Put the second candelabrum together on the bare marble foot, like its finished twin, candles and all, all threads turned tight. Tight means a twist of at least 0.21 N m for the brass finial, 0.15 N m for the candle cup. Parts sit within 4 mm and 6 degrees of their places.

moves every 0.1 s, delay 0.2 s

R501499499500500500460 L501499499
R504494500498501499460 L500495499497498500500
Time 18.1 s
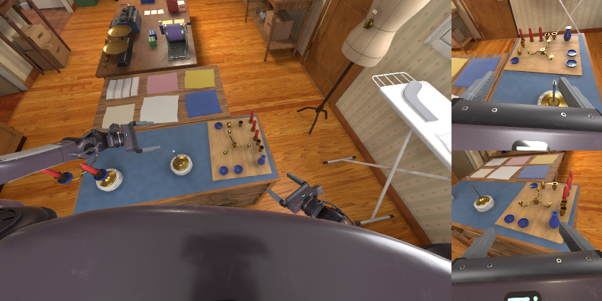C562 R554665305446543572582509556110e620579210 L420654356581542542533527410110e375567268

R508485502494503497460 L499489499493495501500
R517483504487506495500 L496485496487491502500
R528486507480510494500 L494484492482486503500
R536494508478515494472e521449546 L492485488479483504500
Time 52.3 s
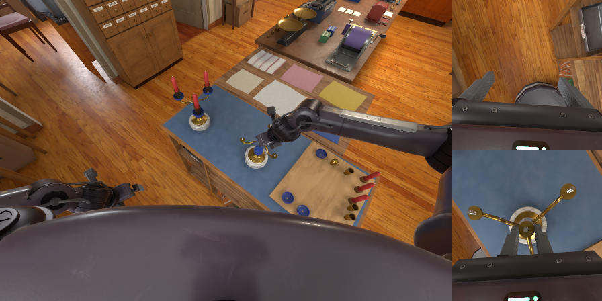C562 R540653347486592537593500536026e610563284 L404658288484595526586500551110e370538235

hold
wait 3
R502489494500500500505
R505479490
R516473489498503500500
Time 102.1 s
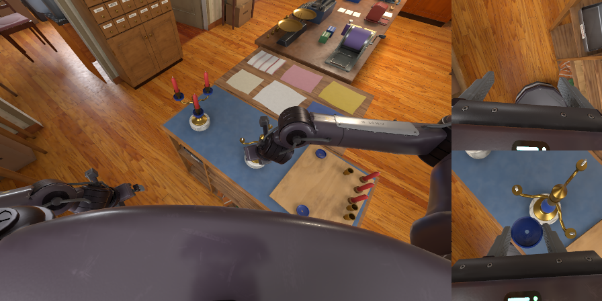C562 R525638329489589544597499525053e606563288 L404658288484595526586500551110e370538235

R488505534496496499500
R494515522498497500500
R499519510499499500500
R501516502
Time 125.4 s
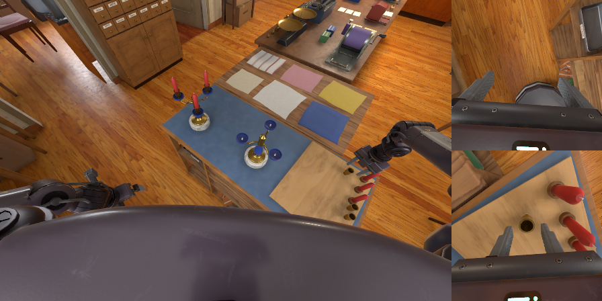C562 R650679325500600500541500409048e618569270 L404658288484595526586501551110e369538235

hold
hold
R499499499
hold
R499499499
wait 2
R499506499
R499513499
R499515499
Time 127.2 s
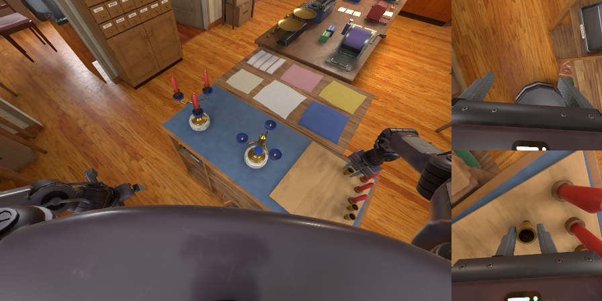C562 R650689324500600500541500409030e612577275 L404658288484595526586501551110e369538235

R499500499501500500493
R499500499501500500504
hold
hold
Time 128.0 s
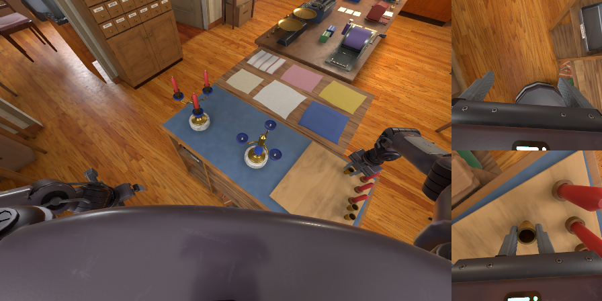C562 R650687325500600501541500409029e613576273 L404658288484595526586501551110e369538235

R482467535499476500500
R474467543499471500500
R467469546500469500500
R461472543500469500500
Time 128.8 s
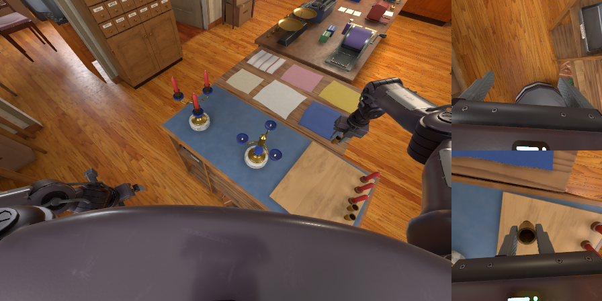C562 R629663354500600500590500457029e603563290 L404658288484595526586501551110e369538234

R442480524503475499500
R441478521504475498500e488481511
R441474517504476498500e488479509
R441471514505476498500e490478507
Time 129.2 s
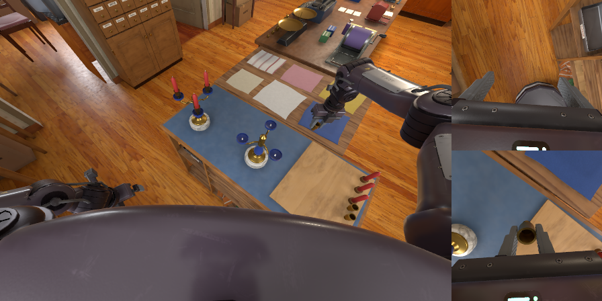C562 R601653369501600504600499501029e596557296 L404658288484595526586500551110e370538234

R442469509505476498500e492480505
R443466505506477498500 Le500501502
R443468498505477498500
R443470493504477499500
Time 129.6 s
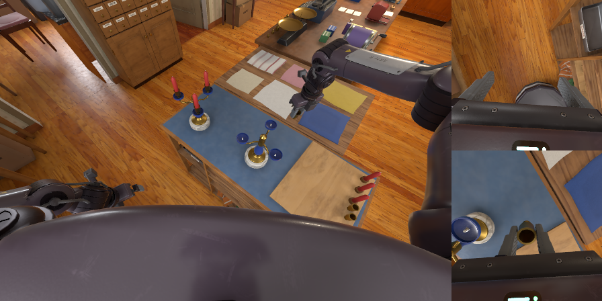C562 R575640375502599512592494537029e593546299 L404657288484595526586501551110e370537234

R442475485502477499500
R442478478500478499500
R443486470496479499500
R445495464493480498500
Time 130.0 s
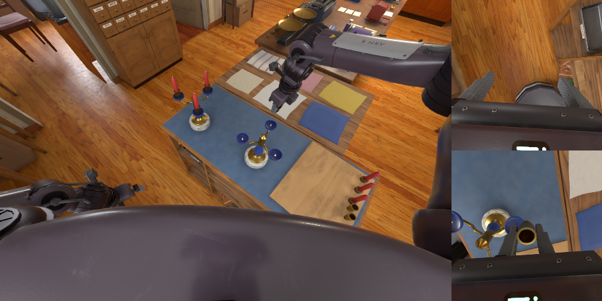C562 R549628371499598518573489567029e590538300 L404658288484595526586500551110e370538235

R449504460492482498500
R454512460492484498500
R466519466492488499500
R478523476494493499500
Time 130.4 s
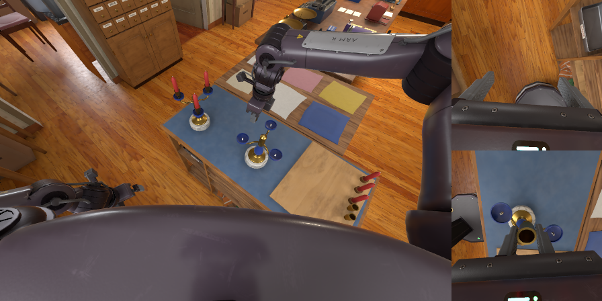C562 R526628356498600507551495586029e581535303 L405658288484595526586500551110e370538235

R491522487497497499500
R499517496499499500500
R501508499
hold
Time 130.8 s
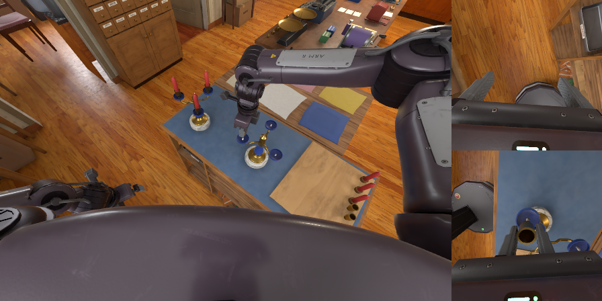C562 R517637347500600500542500591029e573539307 L405658288484595526586500551110e370538235

R501499498
hold
hold
hold
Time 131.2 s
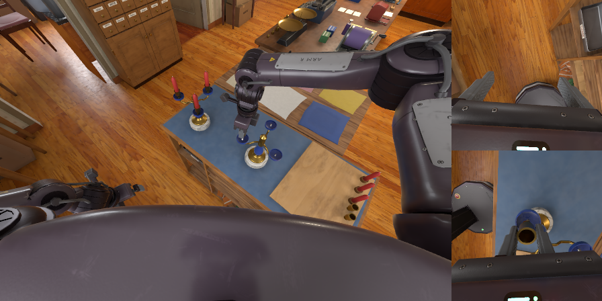C562 R517638347500600500542501591029e573541307 L405658288484595526586500551110e370538235

R502500499
R503500499
hold
hold
hold
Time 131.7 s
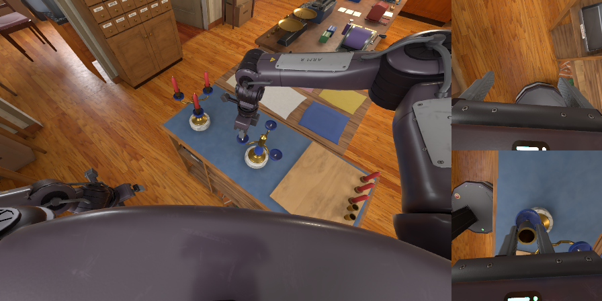C562 R517639347500600500542501591029e573541307 L405658288484595526586500551110e370538235

R501500499
R502502499501500500500
R502504499
R502505499
R501505499
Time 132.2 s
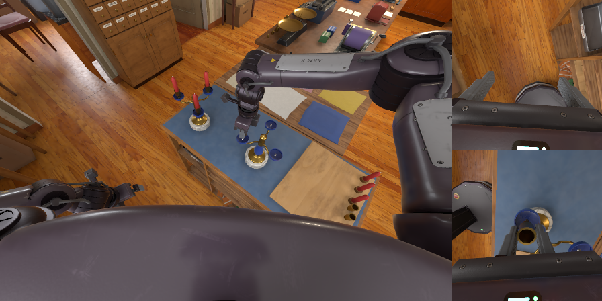C562 R518639347500600500542500591029e573541307 L405658288484595526586500551110e370538235

R501504499
R501504499
R501504499
R501504499
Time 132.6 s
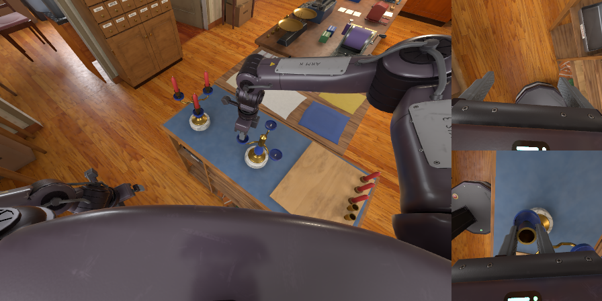C562 R518642347500600500542500591029e573542307 L405658288484595526586500551110e370538235

R501504498
R501503498
hold
hold
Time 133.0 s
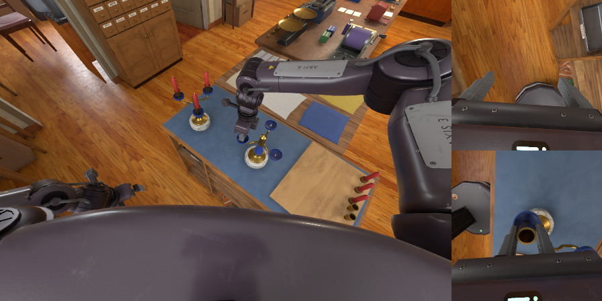C562 R518644347500600500542500591030e573544307 L405658288484595526586500551110e370538235

R501501499500523500500
R501501499500546500500
R501501499500554500500e500509501
R501501499500554500500e498504501
R501500499500554499500e495501501
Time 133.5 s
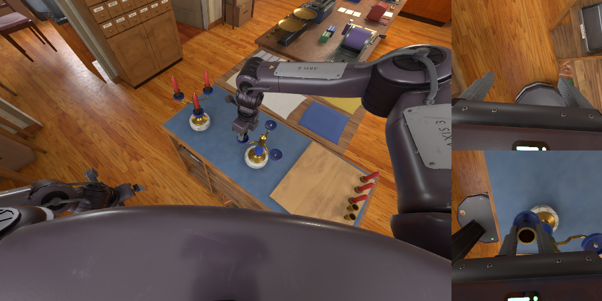C562 R518644348500600500569500572029e574547307 L405658288484595526586500551110e370538235

R501500499500555500500e496501501 Le500501501
R501500499500555500500e497500501
R501500499500555500500e496499501 Le500502499
R501500499500554500500e498502501
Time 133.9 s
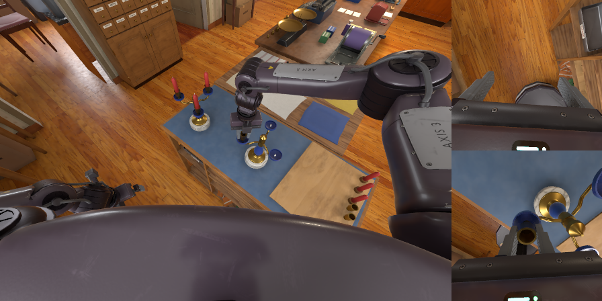C562 R518645347501600500600499508029e573548307 L405658288484595526586500551110e370538236

R501500499500554500500e498501501
R501500499500555500500e498501501
R501500499500555500500e498500501
R501500499500554500500e499502501
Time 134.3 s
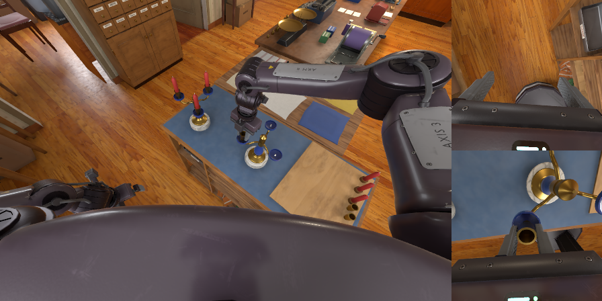C562 R518645347500600499566499425029e573548307 L405658288484595526586500551110e370538235

R501500499500554500500e499501501
R501500499500554500500e498500500
R501499499500554500500e499502500
R501499499500555500500e499501500
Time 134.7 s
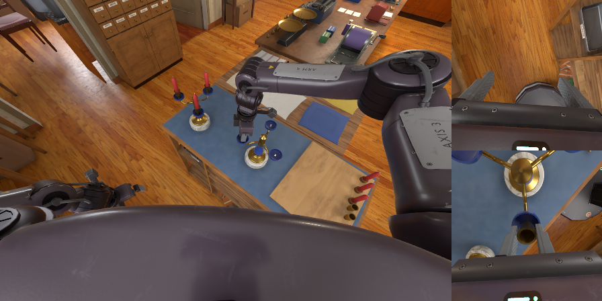C562 R518644347500600499499499400029e573547307 L405658288484595526586500551110e370538235

R501499499500555500500e499502501
R501499499500554500500e499502500
R501499499500550500511e499503500
R501499499500532500500
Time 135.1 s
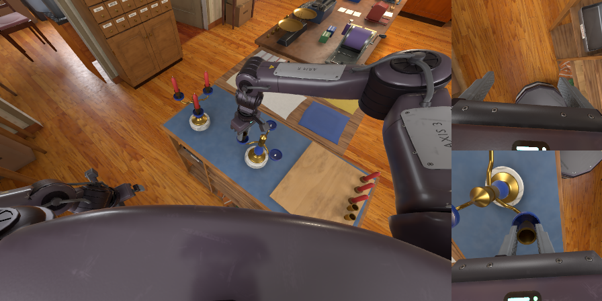C562 R518644347500600499426499433029e573548307 L405658288484595526586500551110e370538235

R501499499500512500500
hold
hold
R501499498500500500500
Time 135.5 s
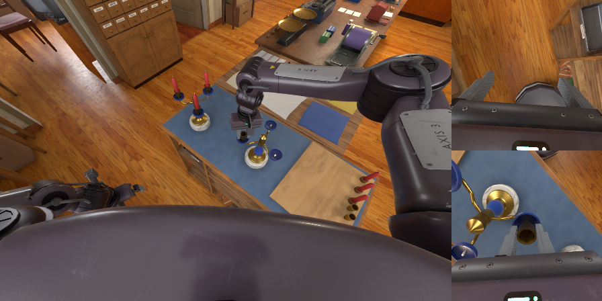C562 R518644347500600499401500487032e574549307 L405658288484595526586500551110e370538235

hold
hold
R501500499
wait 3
R501499498500477501500
R501499498500454501500e495487501
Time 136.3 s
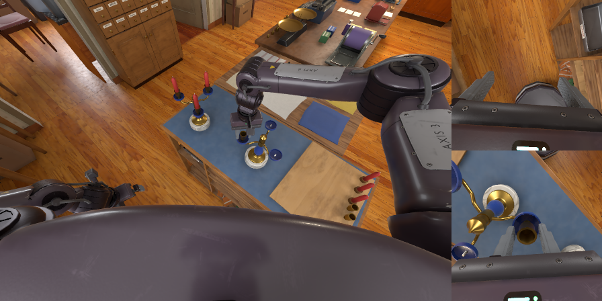C562 R518644347500600499401500487040e574549307 L405658288484595526586500551110e370538235

R501499499500446500500
R500499499501445500500
R501499499500446500500e491487501
R501499499500446500500
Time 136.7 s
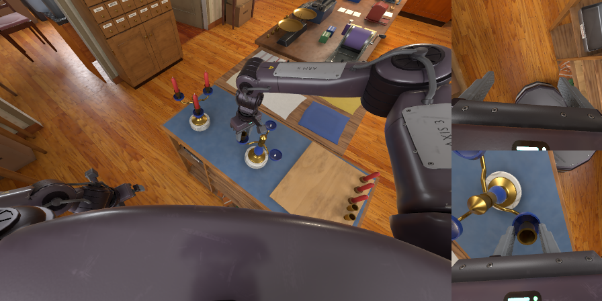C562 R518645347500600499422499437040e572545307 L405658288484595526586500551110e370538235

R501499499500446500500e489484500
R502500499500445500500
R501499499500445500500
R501499498500446500500e493493500
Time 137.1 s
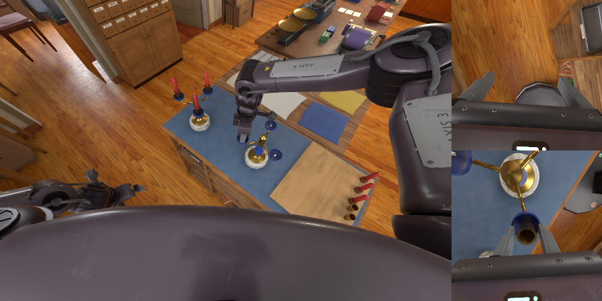C562 R518644347500600499494499400040e569538307 L405658288484595526586500551110e370538235

R501499499500446501500e497497500
R501500499500446501500e498499500
R501500499501445500500e498499500
R501499499501445500500e500500500
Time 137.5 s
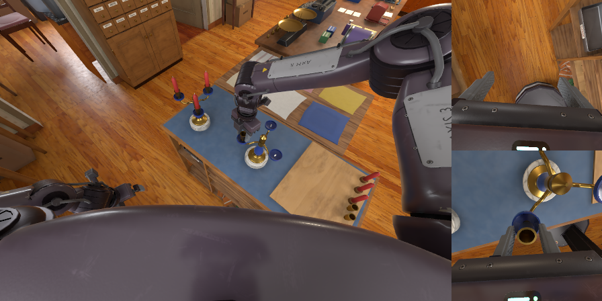C562 R518644347501600499570499428040e567534307 L405658288484595526586500551110e370538235

R501499499500446500500e499503501
R501499499500446500500e498503501
R501499499500445500500e499500500
R501499499500445500500e500501500
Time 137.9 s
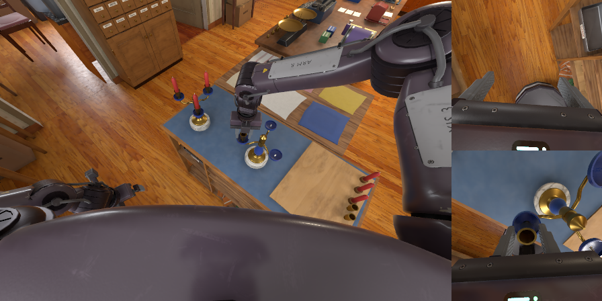C562 R518645347501600500600499504040e567534307 L405658288484595526586500551110e370538235

R501499499500446500500e501502500
R501500499500446500500e498499500
R501500498500445500500e498499500
R501499498500445500500e500500500
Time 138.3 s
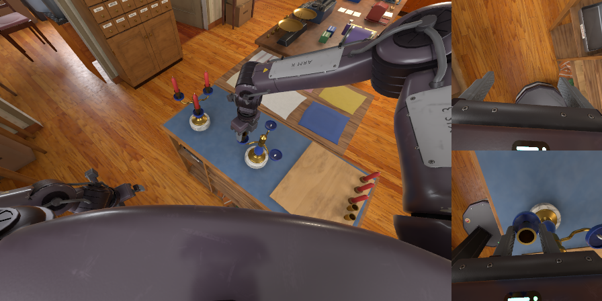C562 R518644348501600501565499576040e567534307 L405658288484595526586500551110e370538235

R501499499500445500500e500500500
R500499499500446500500e497502501
R500499499500446500500
R501500499500449500485
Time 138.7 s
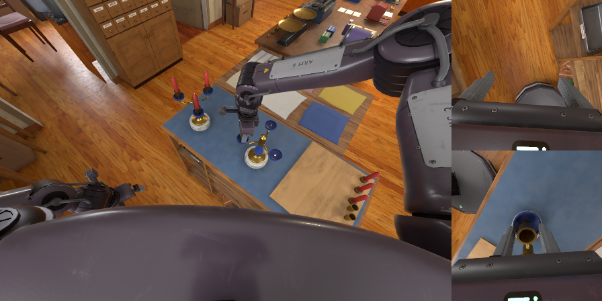C562 R518644347500600501487499599040e567533307 L405658288484595526586500551110e370538235

R501499498500468500500
R501499498500488500500
hold
hold
